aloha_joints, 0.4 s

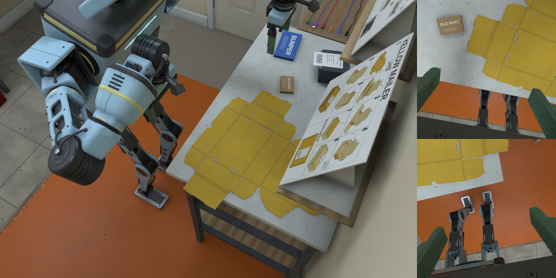R joints 118 44 -68 128 113 -107 89, 331 -173 1145, 0 0 -100, 0 -100 0, 103. L joints 120 33 -74 84 97 -112 53, 525 201 1171, 0 0 -100, -1 -100 0, 110. Torso joints 461. Base. Camera 781 -650 1951, -29 45 -84, 87 48 -4
[2.093, 0.580, -1.296, 1.465, 1.690, -1.953, 0.924, 1.00, 2.063, 0.766, -1.187, 2.236, 1.971, -1.874, 1.558, 0.94, 0.461, 0.000, 0.000, 0.000]

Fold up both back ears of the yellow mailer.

[2.001, 0.541, -1.457, 1.433, 1.633, -1.730, 0.860, 0.77, 1.984, 0.766, -1.398, 2.087, 1.725, -1.720, 1.377, 0.77, 0.461, 0.000, 0.000, 0.000]
